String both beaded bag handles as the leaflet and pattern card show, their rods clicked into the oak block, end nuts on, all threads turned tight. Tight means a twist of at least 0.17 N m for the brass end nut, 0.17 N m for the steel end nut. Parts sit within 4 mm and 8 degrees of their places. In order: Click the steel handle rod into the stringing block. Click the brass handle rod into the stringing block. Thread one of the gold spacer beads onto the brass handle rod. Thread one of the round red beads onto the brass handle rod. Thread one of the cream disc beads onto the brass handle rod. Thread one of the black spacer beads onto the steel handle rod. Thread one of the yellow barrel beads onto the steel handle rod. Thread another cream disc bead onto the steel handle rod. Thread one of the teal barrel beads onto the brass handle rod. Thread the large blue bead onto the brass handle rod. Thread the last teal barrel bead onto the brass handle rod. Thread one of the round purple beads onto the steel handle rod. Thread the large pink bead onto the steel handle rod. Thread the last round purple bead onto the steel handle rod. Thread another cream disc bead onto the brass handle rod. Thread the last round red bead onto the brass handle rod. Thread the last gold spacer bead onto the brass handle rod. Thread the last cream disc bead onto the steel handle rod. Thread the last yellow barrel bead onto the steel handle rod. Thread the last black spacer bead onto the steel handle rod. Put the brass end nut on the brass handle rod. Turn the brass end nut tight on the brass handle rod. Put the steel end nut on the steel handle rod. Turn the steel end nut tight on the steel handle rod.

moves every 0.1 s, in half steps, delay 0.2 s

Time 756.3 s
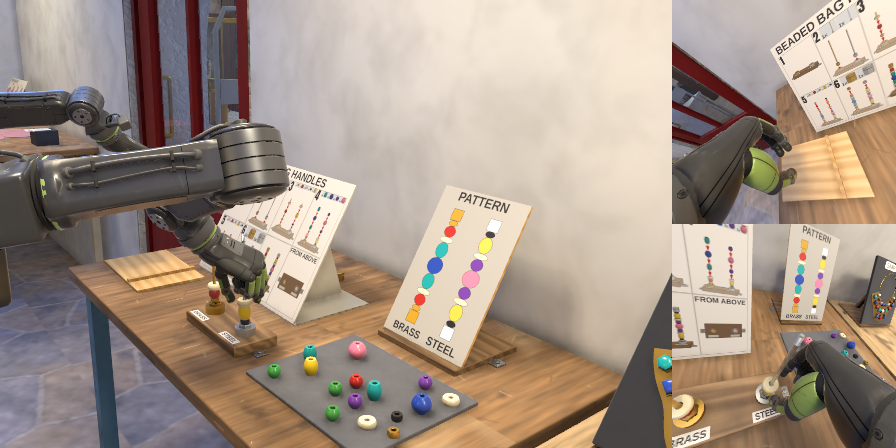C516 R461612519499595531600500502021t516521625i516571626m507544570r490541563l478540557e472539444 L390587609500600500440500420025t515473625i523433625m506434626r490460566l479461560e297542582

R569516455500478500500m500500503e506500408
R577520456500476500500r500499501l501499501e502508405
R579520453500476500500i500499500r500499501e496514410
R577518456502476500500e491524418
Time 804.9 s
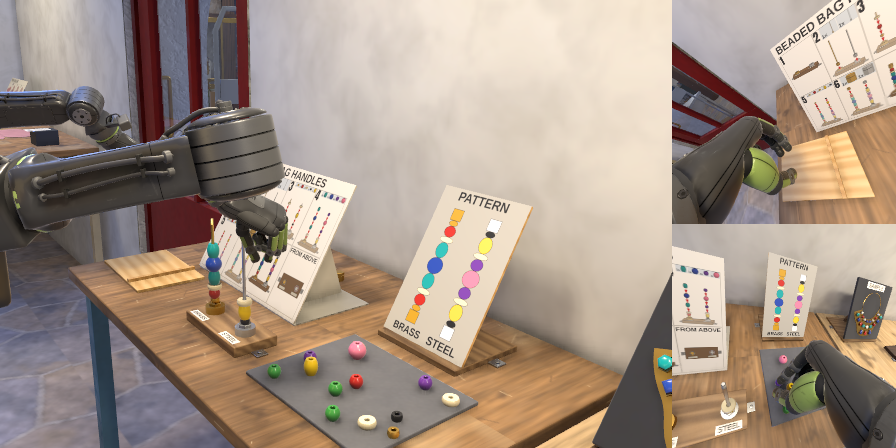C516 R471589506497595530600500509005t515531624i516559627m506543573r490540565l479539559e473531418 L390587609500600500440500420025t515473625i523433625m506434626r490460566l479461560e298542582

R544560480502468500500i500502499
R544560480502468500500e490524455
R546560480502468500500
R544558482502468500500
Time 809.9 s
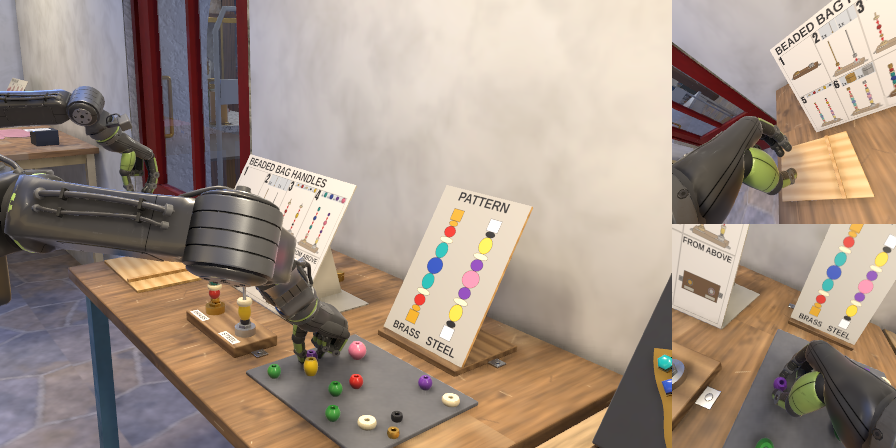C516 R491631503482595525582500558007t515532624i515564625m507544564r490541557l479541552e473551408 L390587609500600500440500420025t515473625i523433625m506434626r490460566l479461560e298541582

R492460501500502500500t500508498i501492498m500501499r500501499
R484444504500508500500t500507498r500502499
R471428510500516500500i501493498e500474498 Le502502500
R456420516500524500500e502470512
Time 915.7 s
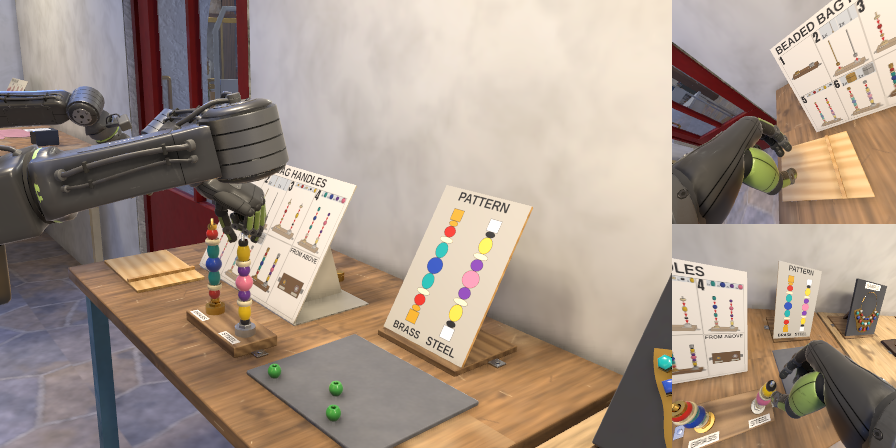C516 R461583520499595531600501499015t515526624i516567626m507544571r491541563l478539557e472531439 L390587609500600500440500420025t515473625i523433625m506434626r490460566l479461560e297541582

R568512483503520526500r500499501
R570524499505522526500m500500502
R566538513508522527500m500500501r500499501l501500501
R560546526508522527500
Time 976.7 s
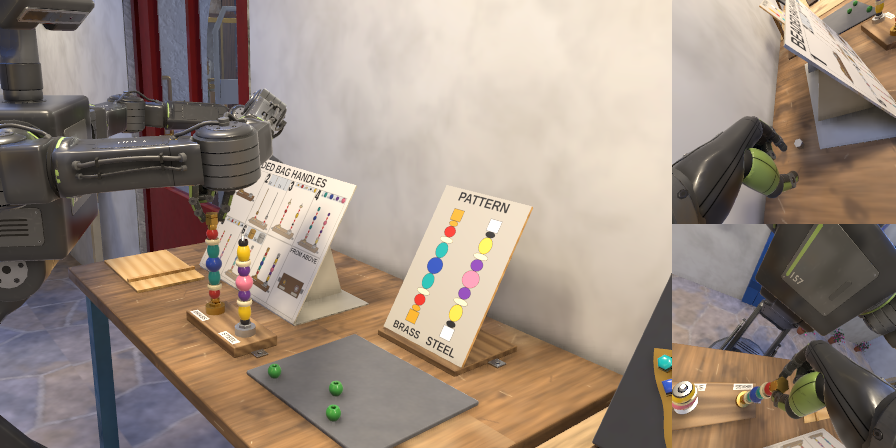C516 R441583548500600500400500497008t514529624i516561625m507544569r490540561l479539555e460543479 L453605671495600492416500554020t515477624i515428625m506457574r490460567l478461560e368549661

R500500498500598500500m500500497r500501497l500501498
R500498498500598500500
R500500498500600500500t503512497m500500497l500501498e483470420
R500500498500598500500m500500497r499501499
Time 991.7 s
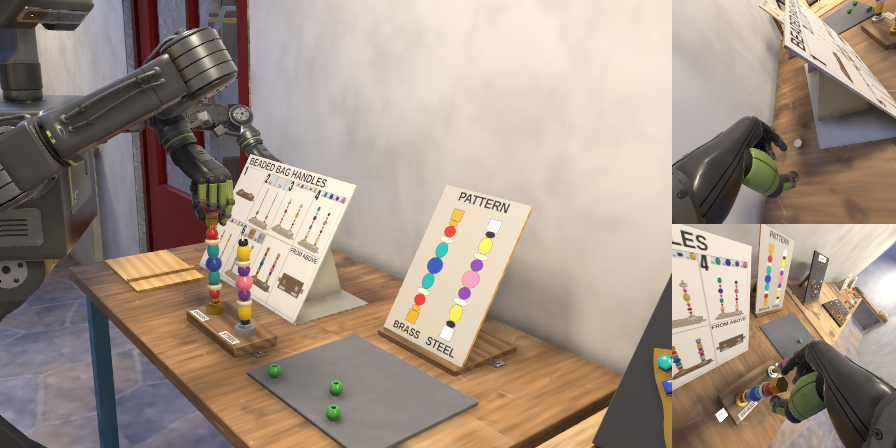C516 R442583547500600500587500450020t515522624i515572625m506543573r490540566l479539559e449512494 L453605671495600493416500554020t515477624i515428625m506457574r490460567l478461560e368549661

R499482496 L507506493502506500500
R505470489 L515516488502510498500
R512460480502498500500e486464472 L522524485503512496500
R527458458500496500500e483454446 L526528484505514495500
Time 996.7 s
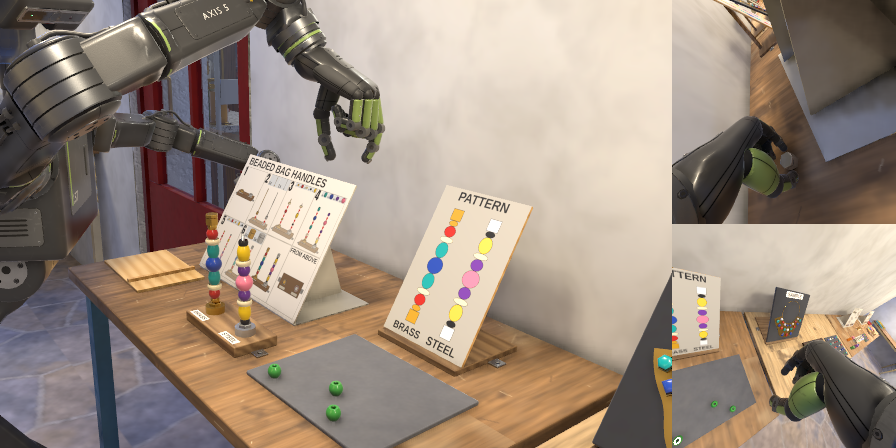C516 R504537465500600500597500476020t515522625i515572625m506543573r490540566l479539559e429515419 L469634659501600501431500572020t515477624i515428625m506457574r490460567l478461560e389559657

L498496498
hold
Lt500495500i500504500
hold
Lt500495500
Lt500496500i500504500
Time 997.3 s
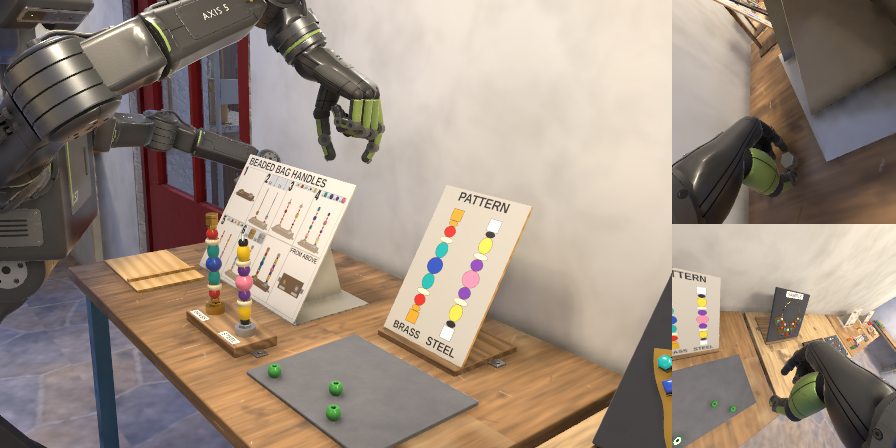C516 R504537465500600500597500476020t515522625i515572625m506543573r490540566l479539559e429515419 L469634660501600501431500572015t515474624i516431625m506457574r490460567l478461560e389559657

Lt500496500
Lt500496500i500504500
Lt500496500i500504500
Lt499500500i499500500
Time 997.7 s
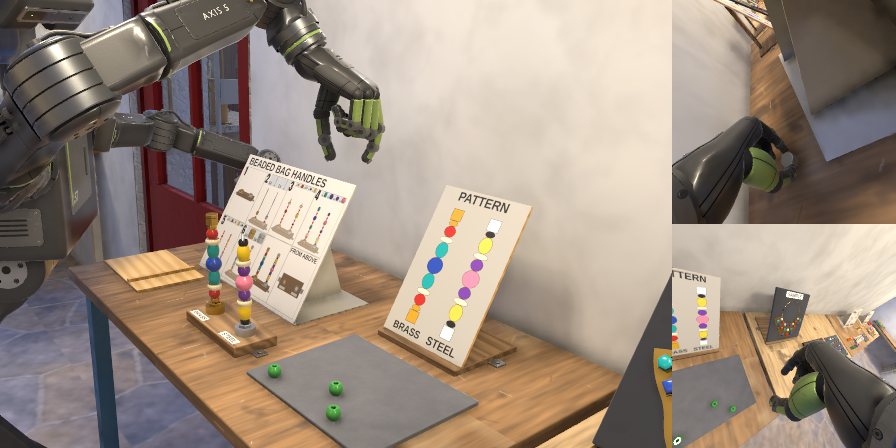C516 R504537465500600500597500476020t515522625i515572625m506543573r490540566l479539559e429515419 L469634660501600501431500572009t515470625i516434625m506457574r490460567l478461560e389559657

Lt500495498i500505498m500500499r500500499
Lt501489497i501510497m500500497r500500497l500500497
Lt501486496i502513496l501500497
Lm500500497r500500497
Lt501487496i502513496m500500497r500500497l501499498
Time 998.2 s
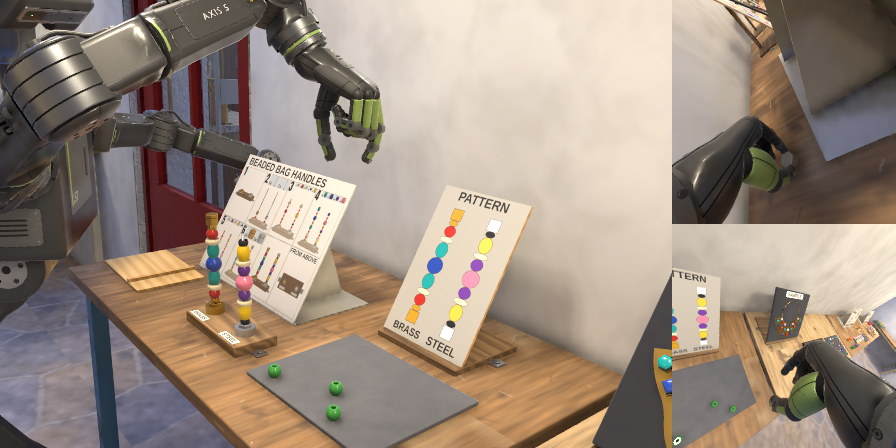C516 R504537465500600500597500476020t515522625i515572625m506543573r490540566l479539559e429515419 L469634660501600501431500572007t515468624i515436625m506457572r490460565l478460558e389559657

Lm500500497r500500497l501500498
Lm500500497r500500497l500500498
L498496498m500500497r500500497l500500498
L498490500
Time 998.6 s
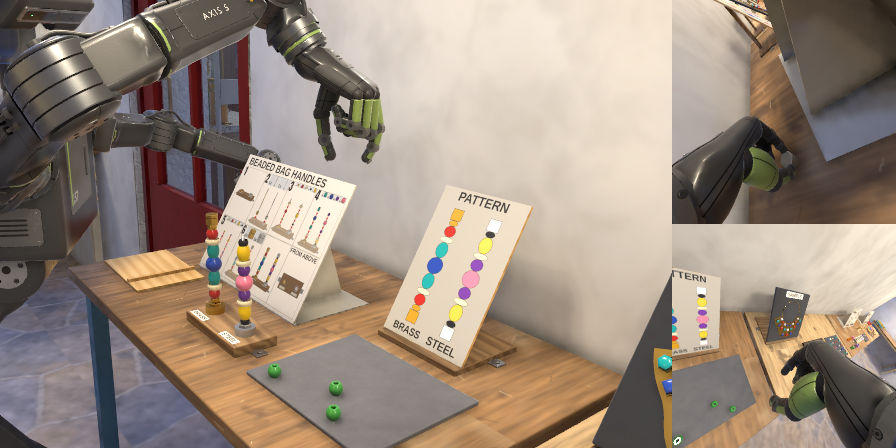C516 R504537465500600500597500476020t515522625i515572625m506543573r490540566l479539559e429515419 L469634660501600501431500572007t515468624i515436625m506457568r490460561l479460555e389559657

L494478503m500500497r500499497l500499498
L489462506500498498500
L479446511500494498500
L464432521500490500500m500499498r500499499l500499498
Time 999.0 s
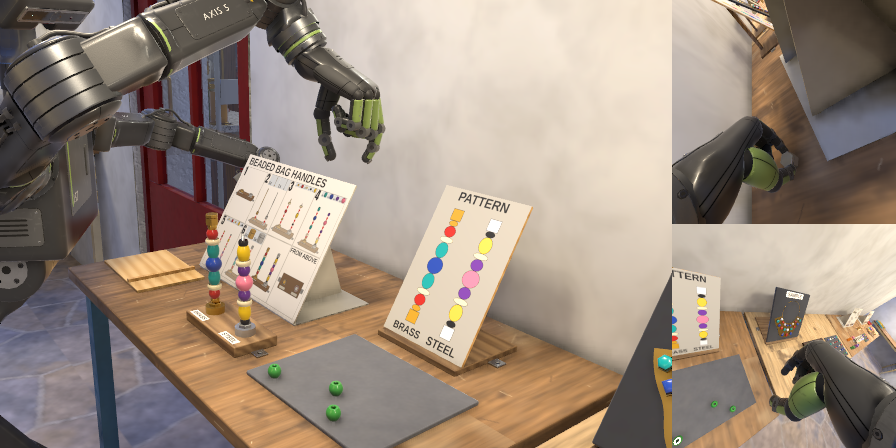C516 R504537465500600500597500476020t515522625i515572625m506543573r490540566l479539559e429515419 L469631660501600501431500572007t515468624i515436625m506456565r490460558l479459553e388558657

L453428526500486500500
L443426526500484500500
L438422520500482500500m500499499r499499499
L433420515500482500500
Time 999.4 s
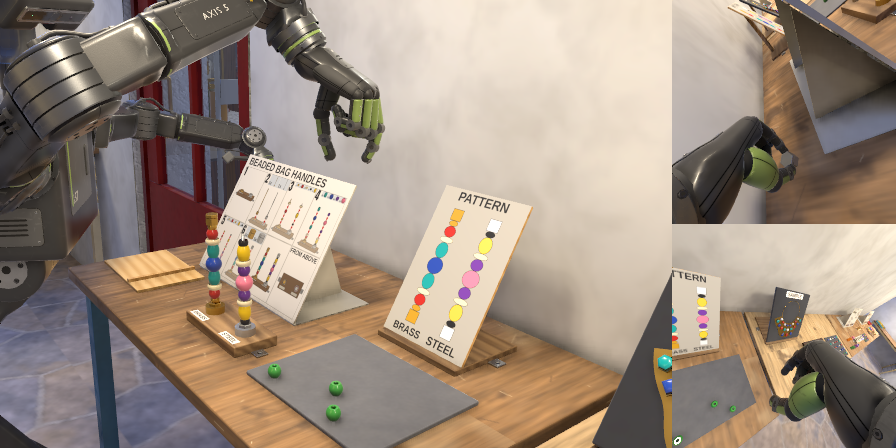C516 R504537465500600500597500476020t515522625i515572625m506543573r490540566l479539559e429515419 L461617665502600501425500566007t515468624i515436625m506456563r490459557l478458551e377553660

L429418509498482502500
L428418504498480502500
L431418497500478500500
Re500500500 L437418480500478500500e429506485
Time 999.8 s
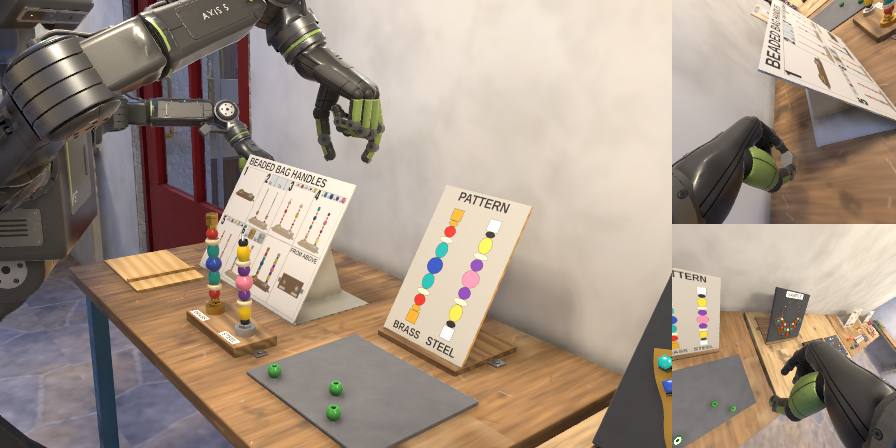C516 R504537465500600500597500476020t515522625i515572625m506543573r490540566l479539559e429515419 L444597669501600502415500552008t515468624i515436625m506455562r490458556l478458551e353548660

L445418463498476500500
L451418450498472500500
L456418441498472502500
L459420437498472502500
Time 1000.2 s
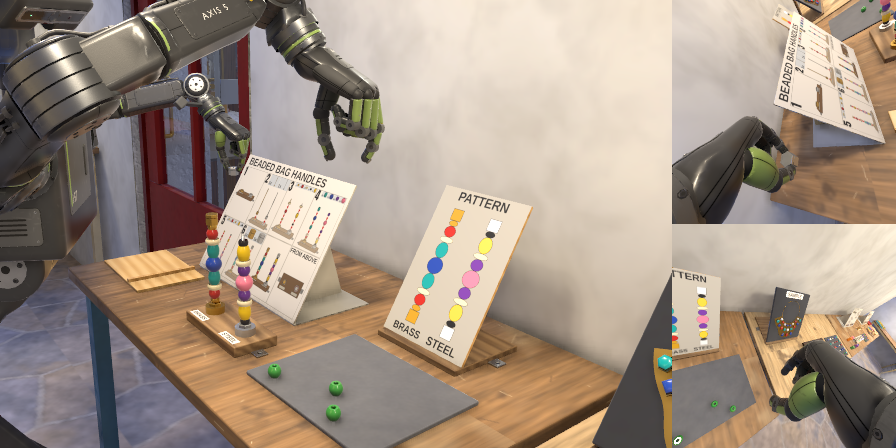C516 R504537466500600500597500476020t515522625i515572625m506543573r490540566l479539559e429515419 L431579662501600502406500535008t515468624i515436625m506455562r490458556l478458551e338549657

L467424434498470500500
L493442428498470500500
L518460421496472501500
L541478414496472501500
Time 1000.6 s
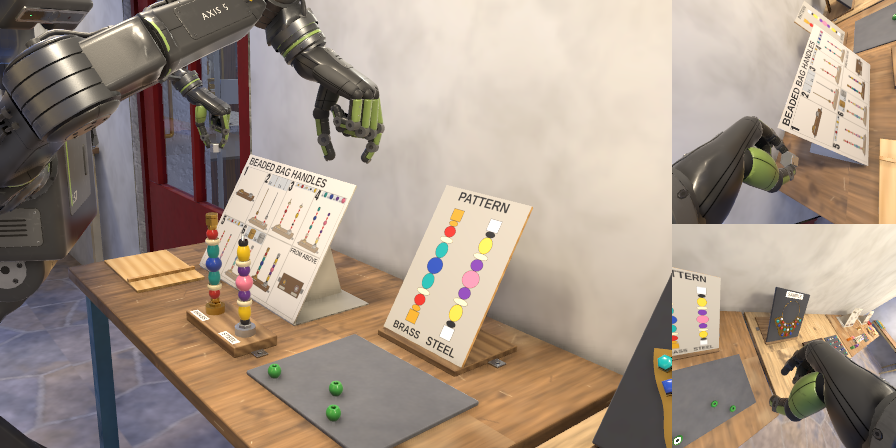C516 R504537465500600500597500476020t515522625i515572625m506543573r490540566l479539559e429515419 L425564650501600502401501515008t515468624i515436625m506455562r490458556l478458551e334549655

L557488410498472500500
L560490407498472500500
L560490407498470500500
L560490407498470500500e641474501
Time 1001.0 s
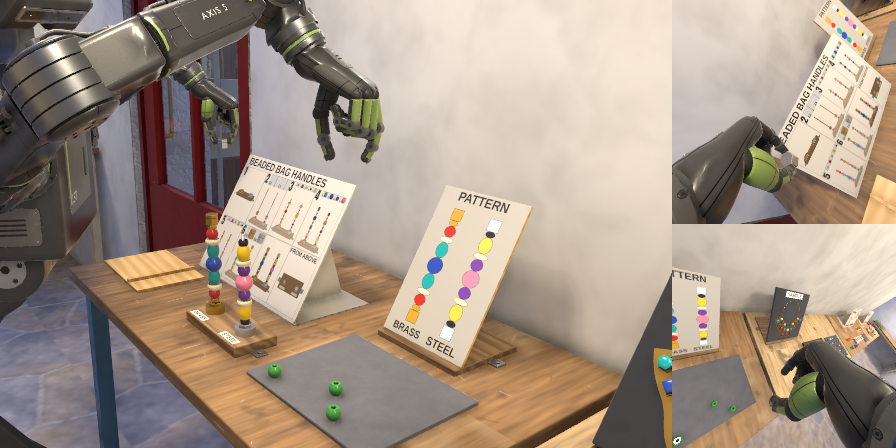C516 R504537465500600500597500475020t515522625i515572625m506543573r490540566l479539559e429515419 L435560631500600501400500494007t515468624i515436625m506455562r490458556l478458551e346546659

L558490408498470500500e646468487
L550492407500470500500
L542498404500470500500
L525504400498470498500e616454448
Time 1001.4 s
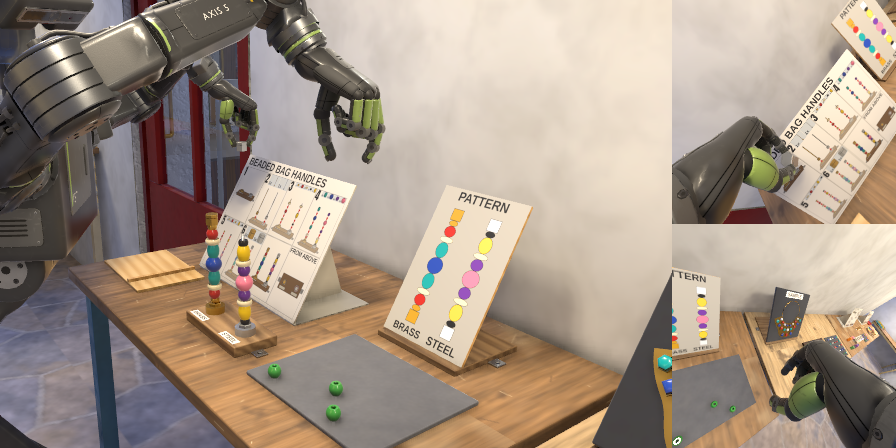C516 R504537465500600500597500475020t515522625i515572625m506543573r490540566l479539559e429515419 L448559611500600500404500471007t515468624i515436625m506455562r490458556l478458551e377541660

L509512398498470498500e593430439
L498516397500470500500e585416424
L494518396500470500500e581414409
L494518396500470500500e569412394
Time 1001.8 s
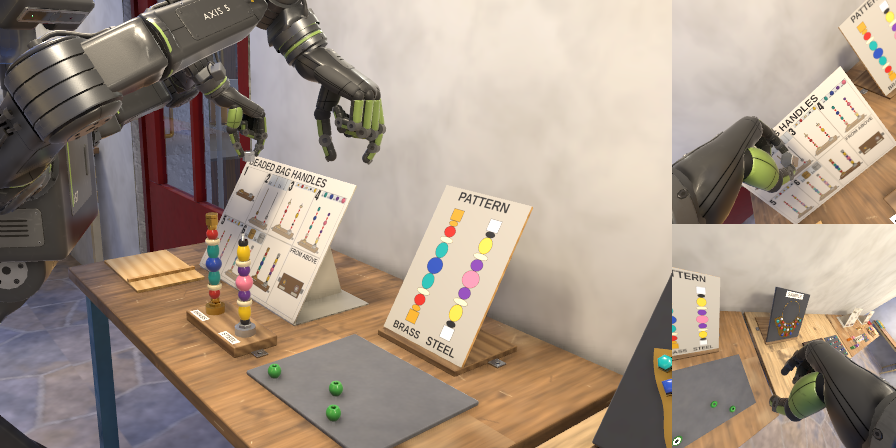C516 R504537465500600500597500475020t515522625i515572625m506543573r490540566l479539559e429515419 L453562585500600500415500448008t515468624i515436625m506455562r490458556l478458551e408525644

L494518396498470500500e555410382
L494518396498470500500e543416369
L494518396498468500500e530422359
L494520396498468500500e517436354
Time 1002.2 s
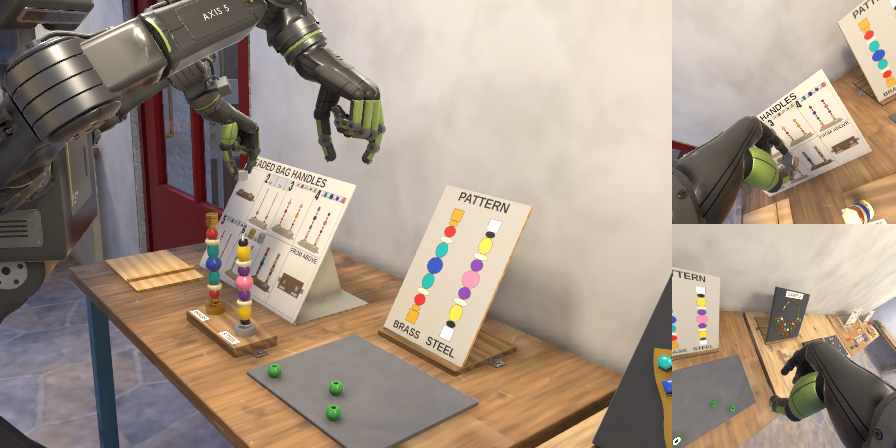C516 R504537465500600500597500475020t515522625i515572625m506543573r490540566l479539559e429515419 L453566565500600501427500432008t515468624i515436625m506455562r490458556l478458551e419511626

L495518398498470500500e518468362
L495518402500472500500e526504379
L498522407500474500500e541540396
L504526427498480500500e547564427
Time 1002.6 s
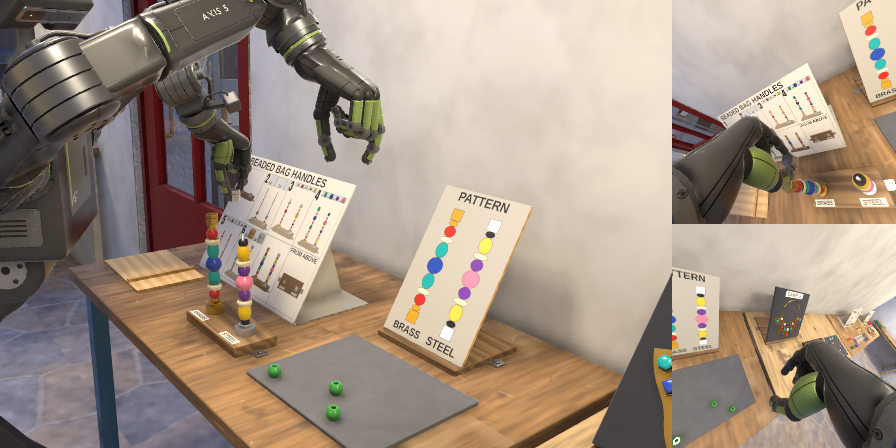C516 R504537465500600500597500475020t515522625i515572625m506543573r490540566l479539559e429515419 L452570542499600501445501416008t515468624i515436625m506455562r490458556l478458551e424497595

L510528450498488500500e542568454
L509522475498494500500e525546475
L507514491e510520487
Le503506496
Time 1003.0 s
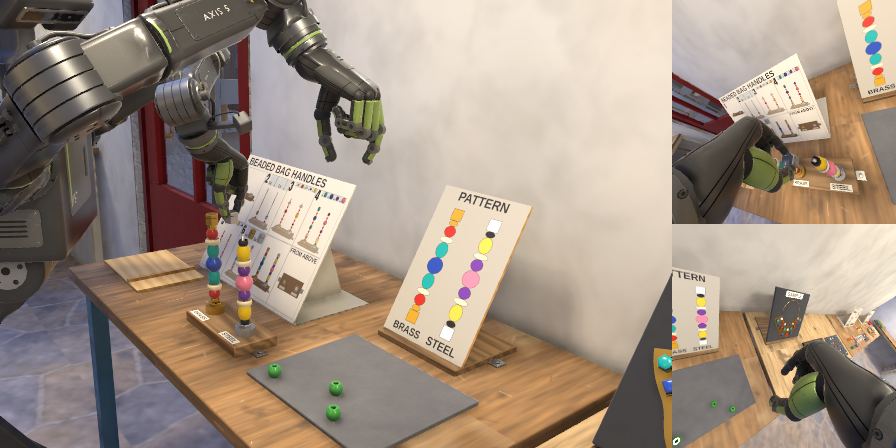C516 R504537465500600500597500475020t515522625i515572625m506543573r490540566l479539559e429515419 L454576527498600501457500410008t515468624i515436625m506455562r490458556l478458551e433509577

hold
hold
hold
hold
L498498502
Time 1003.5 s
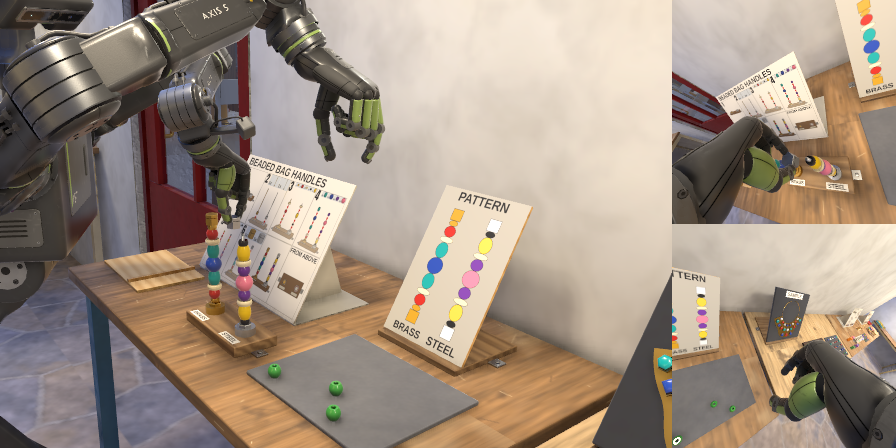C516 R504537465500600500597500476020t515522625i515572625m506543573r490540566l479539559e429515419 L454578526499600500458500409008t515468624i515436625m506455562r490458556l478458551e434511576

hold
L497500504
hold
hold
hold
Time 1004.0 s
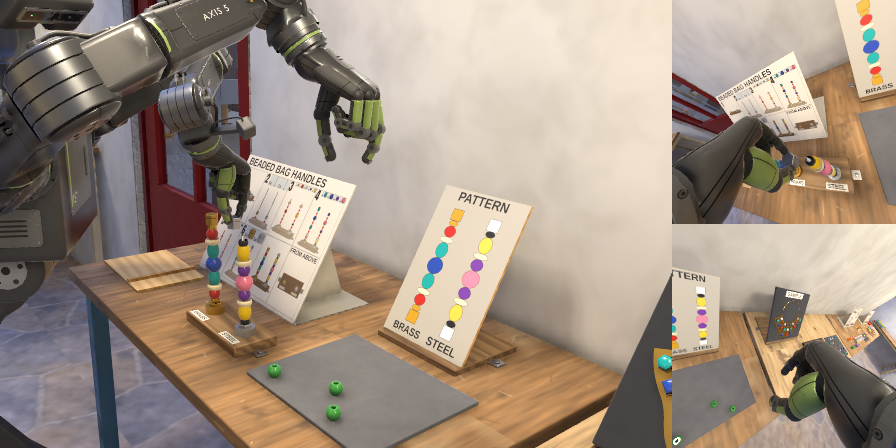C516 R504537465500600500597500475020t515522625i515572625m506543573r490540566l479539559e429515419 L454578527499600500457500410008t515468624i515436625m506455562r490458556l478458551e435511576

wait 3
L505498495
L514498486
L514498486
L511500489
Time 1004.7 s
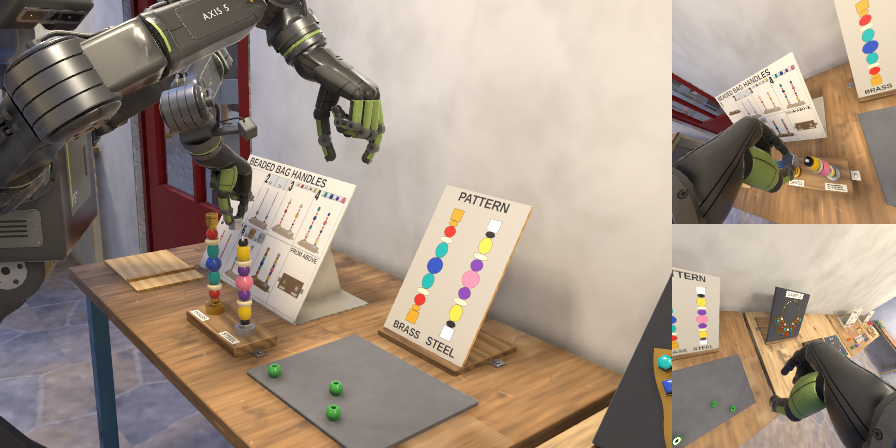C516 R504537465500600500597500476020t515522625i515572625m506543573r490540566l479539559e429515419 L456578526499600500457500410008t515468624i515436625m506455562r490458556l478458551e435511576

L505504495
L502506500
L498508502
L497508504e508518501
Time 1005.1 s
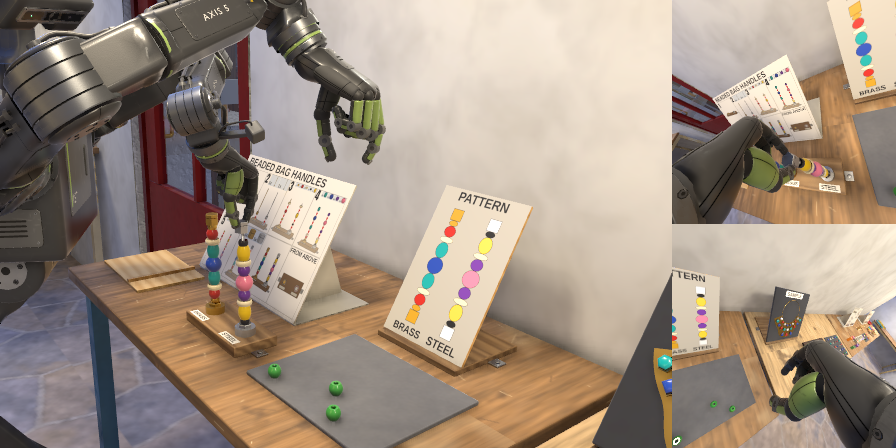C516 R504537465500600500597500475020t515522625i515572625m506543573r490540566l479539559e429515419 L458579523498600501457500410008t515468624i515436625m506455562r490458556l478458551e435513573

L496510503e512526502
L498512502e512524498
Le506514497
L496500503
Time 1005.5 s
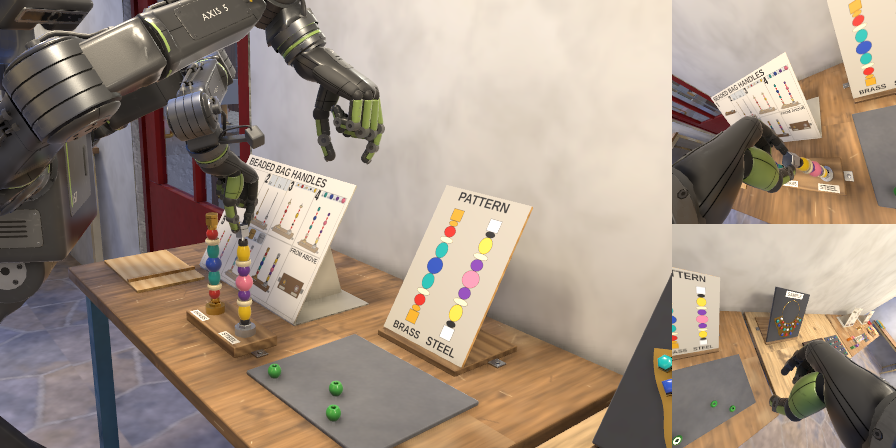C516 R504537465500600500597500476020t515522625i515572625m506543573r490540566l479539559e429515419 L458581523499600500457500410008t516468624i515436625m506455562r490458556l478458551e437517574

hold
hold
L496494503
L494486503
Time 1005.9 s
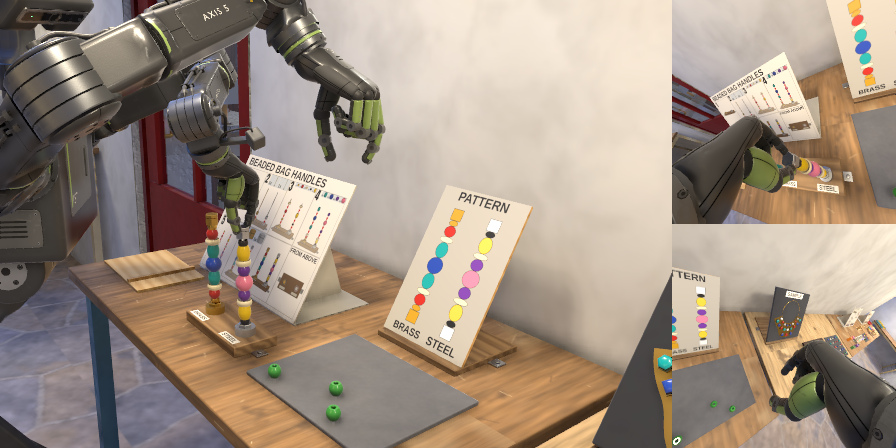C516 R504537465500600500597500476020t515522625i515572625m506543573r490540566l479539559e429515419 L459581523499600500457500410008t516468624i515436625m506455562r490458556l478458551e437517574

L489480508
L482478515
L480488517t500496499i500504499m500500501r500499500
L482496517t500499500r500499501l500500501
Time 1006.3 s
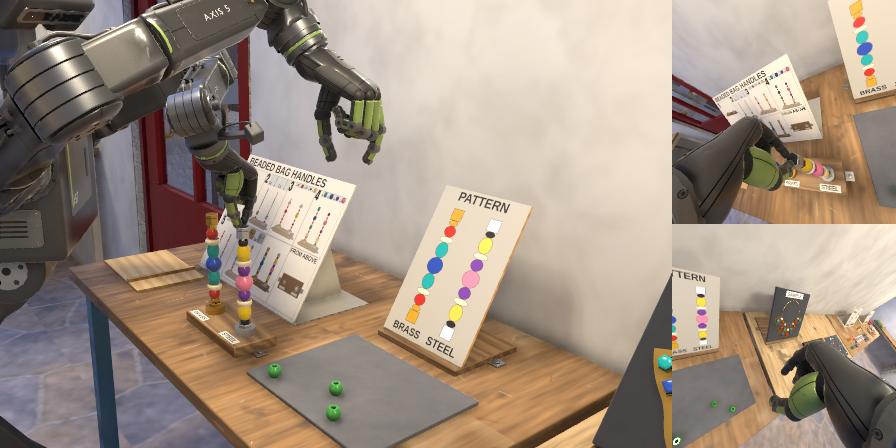C516 R504537465500600500597500476020t515522625i515572625m506543573r490540566l479539559e429515419 L457579524499600500457500410000t516459622i517445622m506455562r490458556l478458551e437516574

L487498512t499505503i499495503m500502512r500502510l501503509
Lt499503503
Lt499501502i499498502
Lt500497501i500502501
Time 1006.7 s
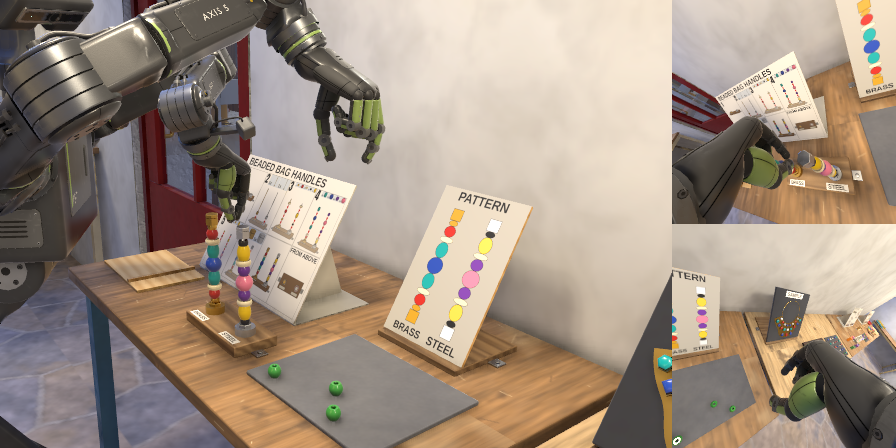C516 R504537465500600500597500476020t515522625i515572625m506543573r490540566l479539559e429515419 L454578527499600500457500410000t515461623i516442624m507457569r490459562l479461556e436515577

Lt500495500i500504500
Li501505500
Lt500504500i500499500
L498496502500500498500t500520500i499485500
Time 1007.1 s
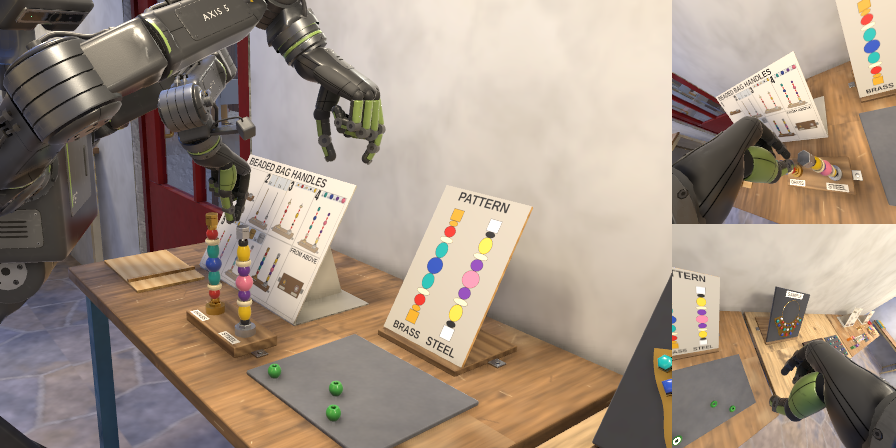C516 R504537465500600500597500476020t515522625i515572625m506543573r490540566l479539559e429515419 L454578527499600500457500410000t515458625i516444626m506457574r490460566l479461559e436515577

Li499484500
L496496503500500498500
L496494503
L500494500
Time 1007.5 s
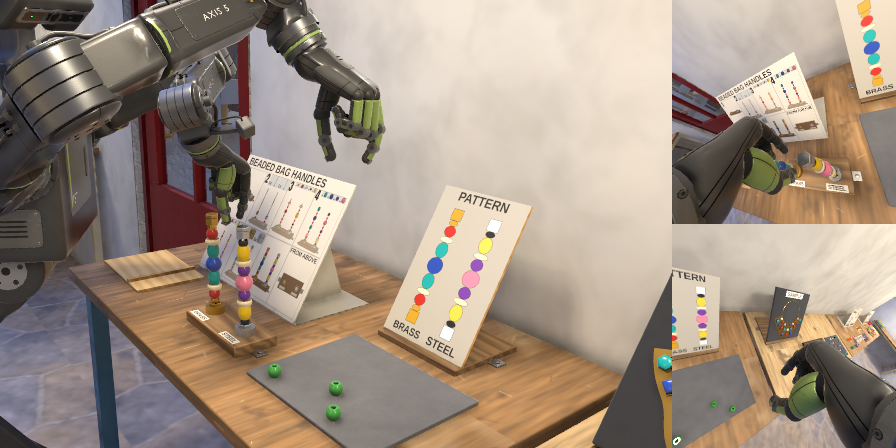C516 R504537465500600500597500476020t515522625i515572625m506543573r490540566l479539559e429515419 L454577527500600500457500410018t515476625i515430626m506457574r490460566l479461559e436515577

L502496498
L505498493
L511500490
L515504490
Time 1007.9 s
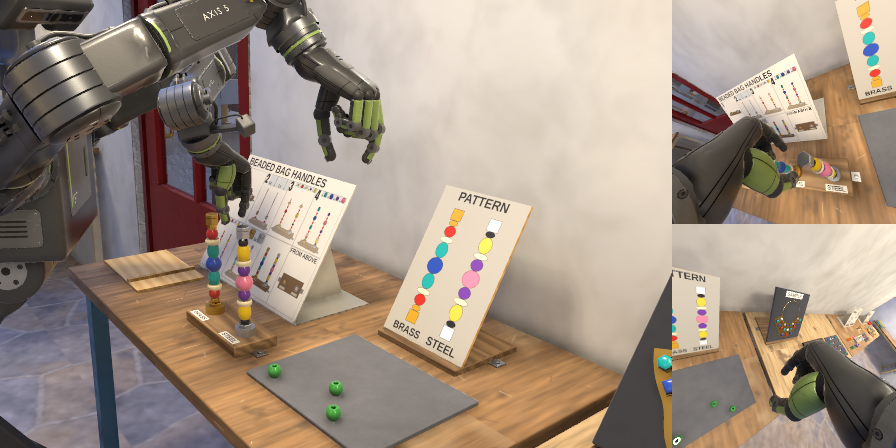C516 R504537465500600500597500476020t515522625i515572625m506543573r490540566l479539559e429515419 L455577526500600500457500410020t515478625i515429626m506457574r490460566l479461559e436515576

L513508488
L509512491
L506516497
L500514500
